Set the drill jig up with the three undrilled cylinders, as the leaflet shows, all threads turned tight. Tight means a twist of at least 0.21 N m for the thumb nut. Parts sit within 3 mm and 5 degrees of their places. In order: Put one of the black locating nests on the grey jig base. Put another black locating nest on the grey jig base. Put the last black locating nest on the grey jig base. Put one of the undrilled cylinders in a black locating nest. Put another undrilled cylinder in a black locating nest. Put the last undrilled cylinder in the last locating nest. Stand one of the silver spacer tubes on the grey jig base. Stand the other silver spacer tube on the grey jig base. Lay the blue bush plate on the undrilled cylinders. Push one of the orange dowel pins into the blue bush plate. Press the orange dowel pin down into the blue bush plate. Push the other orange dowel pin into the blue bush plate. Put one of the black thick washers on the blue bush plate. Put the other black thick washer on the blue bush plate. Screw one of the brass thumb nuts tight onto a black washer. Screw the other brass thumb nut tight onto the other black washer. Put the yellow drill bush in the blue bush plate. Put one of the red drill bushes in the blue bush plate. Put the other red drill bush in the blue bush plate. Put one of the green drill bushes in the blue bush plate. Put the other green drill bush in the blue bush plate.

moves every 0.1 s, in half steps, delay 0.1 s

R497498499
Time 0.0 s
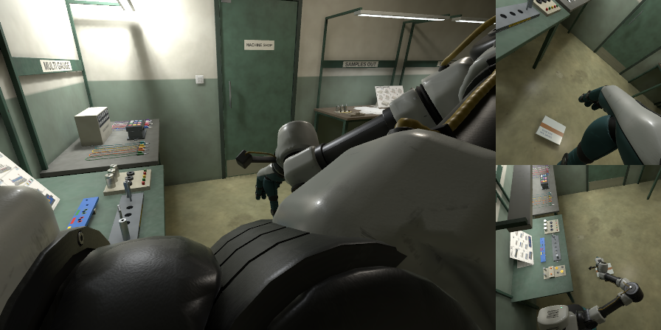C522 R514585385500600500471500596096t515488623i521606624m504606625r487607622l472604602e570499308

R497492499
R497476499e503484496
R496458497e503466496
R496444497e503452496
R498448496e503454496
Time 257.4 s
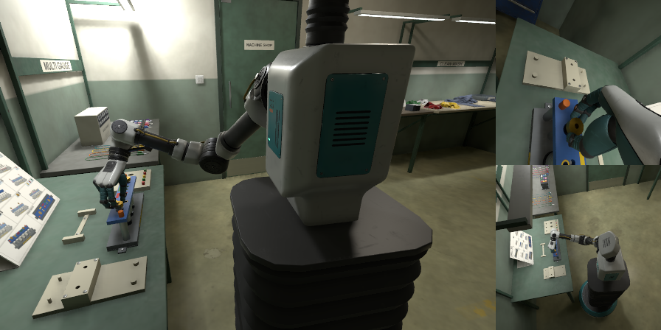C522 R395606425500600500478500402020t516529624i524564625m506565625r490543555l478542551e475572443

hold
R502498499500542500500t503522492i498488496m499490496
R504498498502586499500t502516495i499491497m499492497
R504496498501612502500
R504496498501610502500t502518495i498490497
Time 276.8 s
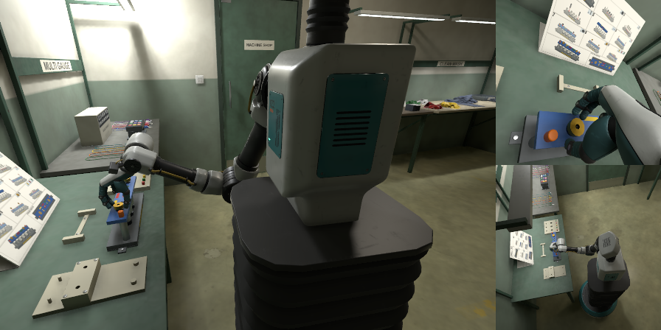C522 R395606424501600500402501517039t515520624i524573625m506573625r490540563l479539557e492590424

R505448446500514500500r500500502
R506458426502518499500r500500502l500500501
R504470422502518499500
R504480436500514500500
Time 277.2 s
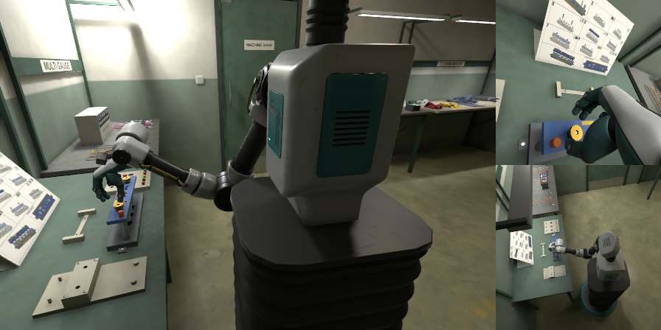C522 R396597416500600500404500526038t515520624i524573625m506573625r490540565l478539559e487590411

R504486458500508500500
R504492480500504500500
hold
hold
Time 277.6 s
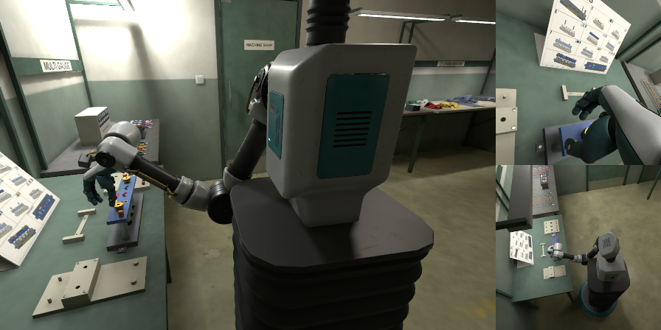C522 R396594406501600500406501533038t515520624i524573625m506573625r490540566l478539559e485589397

R502498499
hold
Rt500498501i499504501m500497499
Rt500489502i497515502m499484489
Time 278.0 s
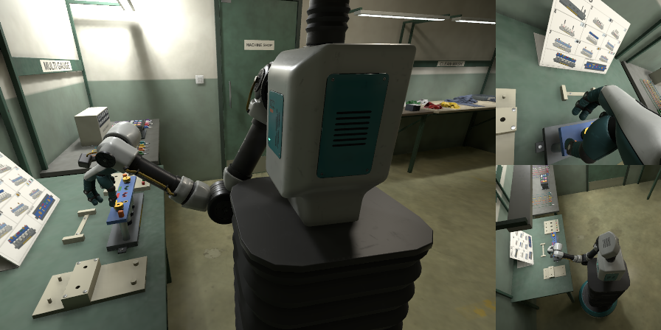C522 R396594407501600500406501533038t515520624i524573625m506573625r490540566l478539559e485589397

Rt500477501i495525501m499474471
Rt501473498i493526497m500478461
Rt501480497i494516496m501488468
Rm501497483
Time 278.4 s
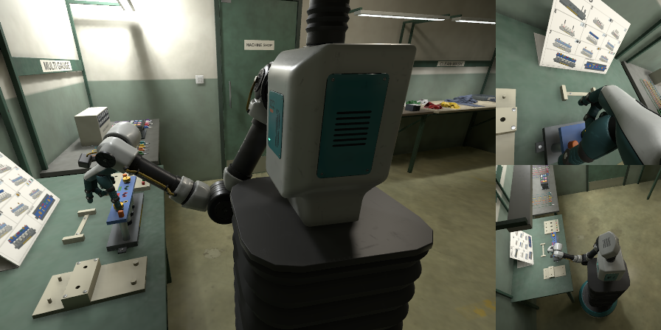C522 R396594407501600500406501533064t515494625i517601625m505545588r490540566l478539559e485589398

Rm501498493
Rm500500495
hold
B496501501
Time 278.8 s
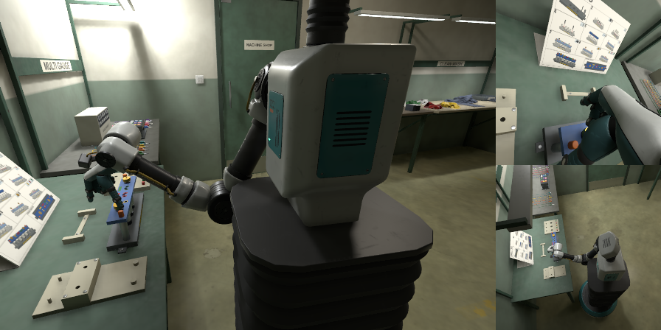C522 R396594407501600500406501533070t515488623i515602625m506543576r490540566l478539559e485589398

B489502503
B479503506
B470504509
B461505511
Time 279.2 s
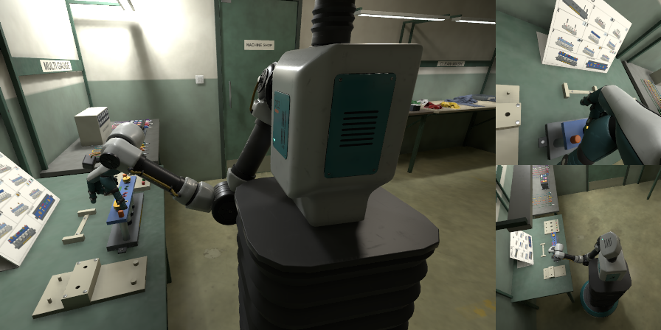C522 R399595406501600500405501532070t515487623i515602625m506544575r490540566l478539559e489589397

B453506513
B447507515
B441508517
B437509518
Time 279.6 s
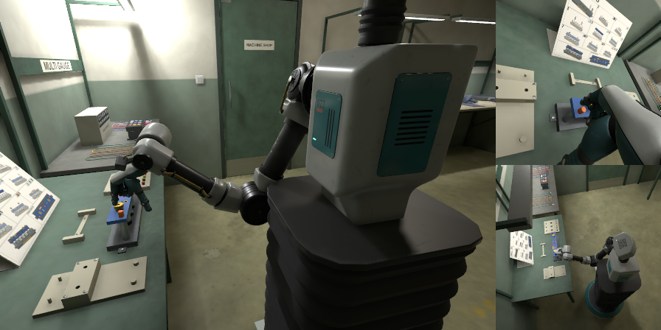C522 R420594401501600500404501528070t515487623i515602625m506544575r490540566l478539559e507590397

B431509520
B430509520
B427510521
B427510521
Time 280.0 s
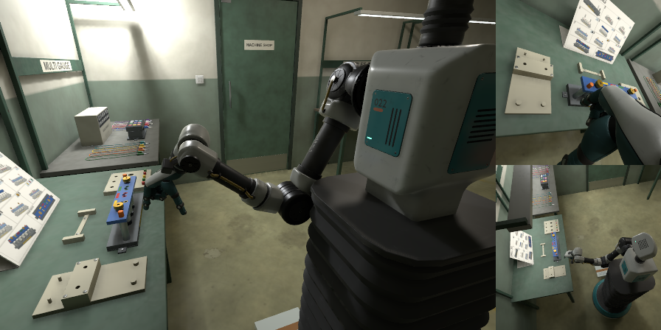C522 R442594397501600500403501523070t515487623i515602625m506544575r490540566l478539559e532589397

B428509521
B430509520
B433509519
B438509518
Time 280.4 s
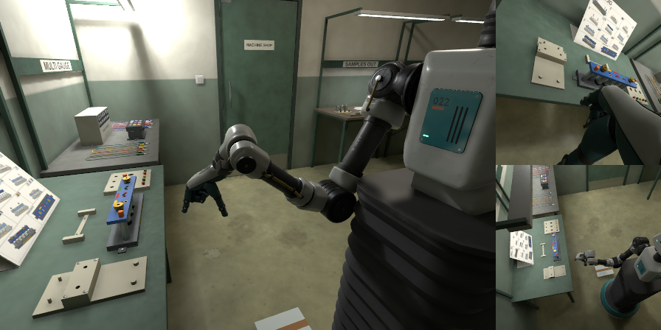C522 R471594393500600500402500518070t515487623i515602625m506544575r490540566l478539559e560589399

B444508516
B451507514
B458506512
B466504510
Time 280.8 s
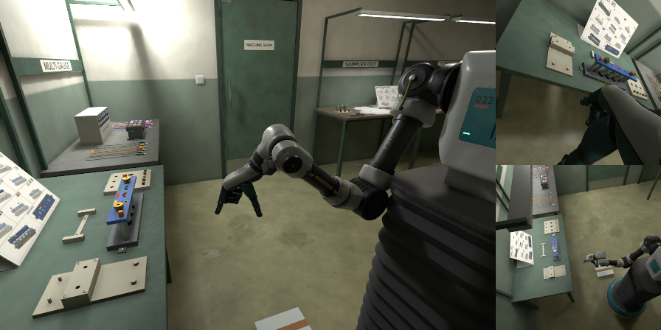C522 R496594392500600500401500512070t515487623i515602625m506544575r490540566l478539559e582589401

B474503507
B483502505
B492501502
B495499502
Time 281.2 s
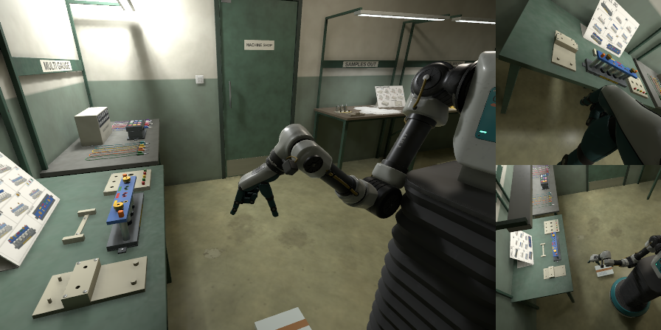C522 R505594392500600500401500511070t515487623i515602625m506544575r490540566l478539559e593589403

B490496503
B480492506
B470488509
B462485511
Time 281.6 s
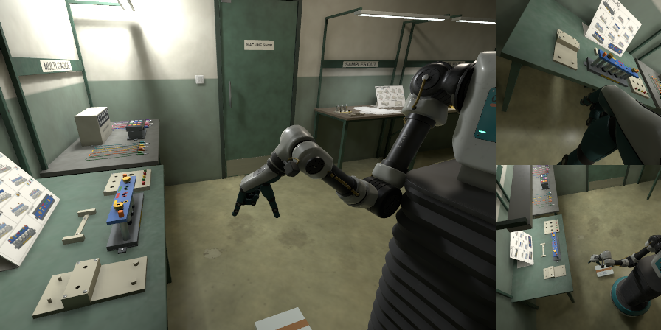C522 R507595393501600501400501509070t515487623i515602625m506544575r490540566l478539559e596589406

B456482513
B451480515
B447478516
B445477517
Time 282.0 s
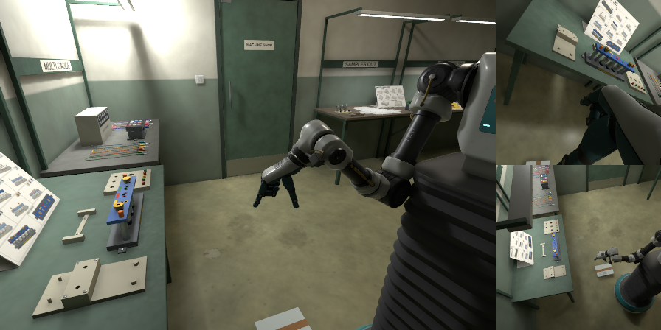C522 R522594403500600500400500505070t515487623i515602625m506544575r490540566l478539559e608590418

B445477517
B446478516
B449479515
B452481514
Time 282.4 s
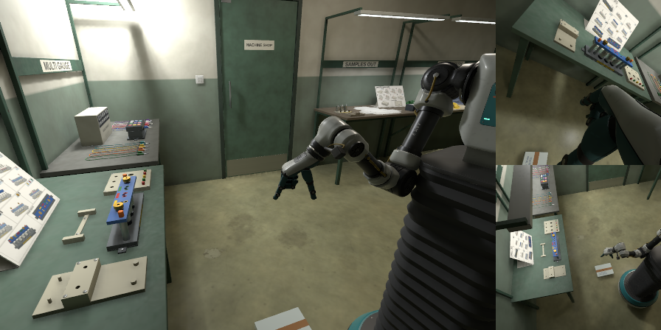C522 R538594415501600500400501501070t515487623i515602625m506544575r490540566l478539559e623589433

B458483513
B465486511
B473489508
B481492506
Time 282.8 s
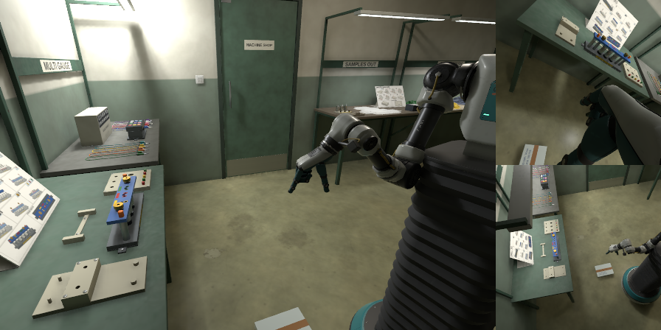C522 R550594425500600500400500497070t515487623i515602625m506544575r490540566l478539559e635589446

B490496503
B497498501
B498497501
B496493502
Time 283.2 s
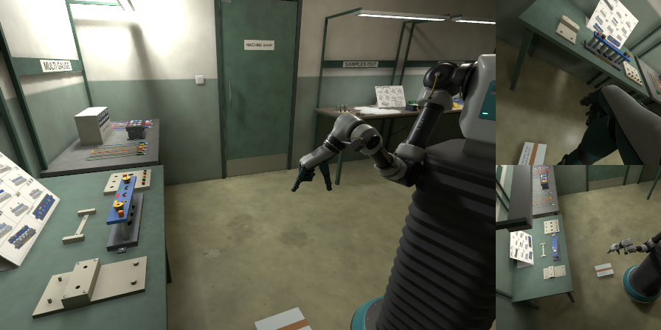C522 R552594427500600500400500496070t515487623i515602625m506544575r490540566l478539559e638589450

B493489504
B491486505
B489482506
B487479507
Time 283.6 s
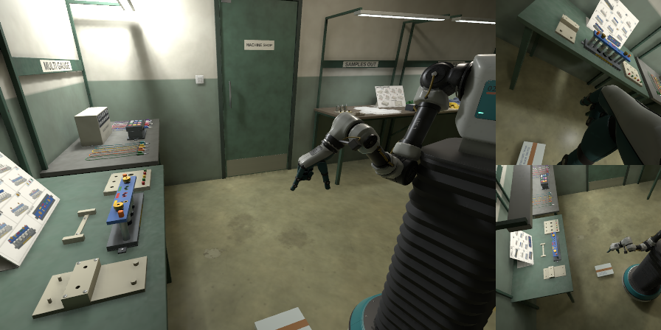C522 R551594430501600500400501495070t515487623i515602625m506544575r490540566l478539559e637589455

B485476508
B483473509
B481470510
B480468511
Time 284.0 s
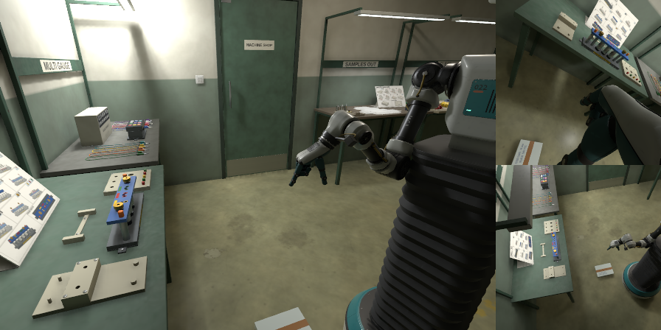C522 R551594439501600500400501493070t515487623i515602625m506544575r490540566l478539559e637589465

B478465512
B477462512
B476461513
B475460513
